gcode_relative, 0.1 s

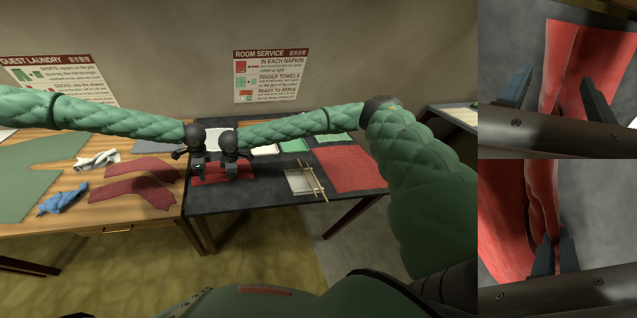R 607 -31 832, 0 0 -100, -100 1 0, 7. L 609 95 873, 0 0 -100, 100 -1 0, 62. Base. Head -7 46. Camera 144 -9 1430, 68 -9 -72, -12 -99 0

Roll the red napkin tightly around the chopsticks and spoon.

T1 G91 G1 X0.5 Y0.0 Z-0.4 A0.0 B0.0 C0.0 S5.3
